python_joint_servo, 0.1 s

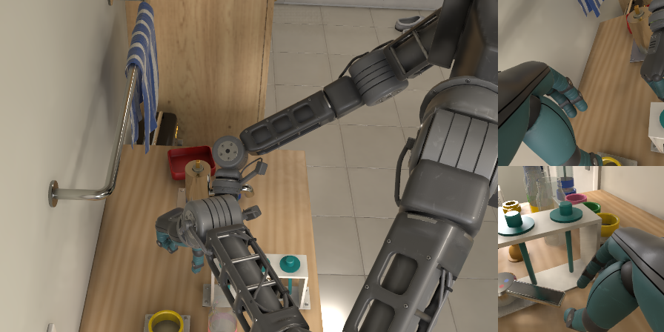R joints 33 6 -63 50 94 -59 -50, 391 78 42, -54 21 -82, 29 96 5, 16, tips 16 25 124, 15 69 125, 6 43 74, -10 40 66. L joints -1 57 -26 123 39 -53 16, 430 236 206, 0 0 -100, -88 47 0, 56, tips 15 -12 125, 23 -82 126, 6 -82 125, -10 -40 66. Torso joints 702. Base. Camera 60 919 1155, 26 -68 -68, -91 -40 5
right.servo_j([0.584, 0.113, -1.092, 0.875, 1.638, -1.021, -0.868])
right.gripper.move(0.016)
right.move_thumb(0.016, 0.025, 0.124)
right.move_index(0.015, 0.069, 0.125)
right.move_middle(0.006, 0.043, 0.074)
right.move_ring(-0.010, 0.040, 0.066)
left.servo_j([-0.011, 0.990, -0.447, 2.148, 0.686, -0.933, 0.276])
left.gripper.move(0.056)
left.move_thumb(0.015, -0.012, 0.125)
left.move_index(0.023, -0.082, 0.126)
left.move_middle(0.006, -0.082, 0.125)
left.move_ring(-0.010, -0.040, 0.066)
torso.move(0.702)
base.move(0.000, 0.000, 0.000)

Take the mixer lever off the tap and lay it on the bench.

right.servo_j([0.581, 0.103, -1.089, 0.854, 1.641, -1.021, -0.889])
right.gripper.move(0.023)
right.move_thumb(0.016, 0.020, 0.124)
right.move_index(0.015, 0.073, 0.125)
right.move_middle(0.006, 0.044, 0.074)
left.gripper.move(0.055)
left.move_thumb(0.015, -0.012, 0.124)
left.move_index(0.024, -0.081, 0.125)
